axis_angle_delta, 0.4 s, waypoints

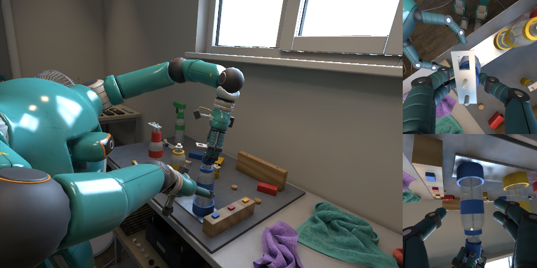R 440 24 134, 37 77 -53, -90 43 0, 79, tips 0 -48 145, 12 48 147, -12 47 146. L 468 87 223, -18 -5 -98, -16 99 -2, 26, tips 0 22 145, 12 -21 146, -12 -23 147. Base. Camera 469 -603 510, -4 95 -31, 99 7 8

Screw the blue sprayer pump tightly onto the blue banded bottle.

right position: 0.0 0.0 0.0; gripper: 8.0; thumb: 0.0 0.0 0.0; index: 0.0 0.0 0.0; middle: 0.0 0.0 0.0
left position: -0.4 0.0 -0.7; rotation: 0.14 -0.99 0.00 9.8; gripper: 1.2; thumb: 0.0 -3.0 -1.4; index: 0.0 2.3 -0.9; middle: 0.0 2.8 -1.1
base: 0.0 0.0 0.0
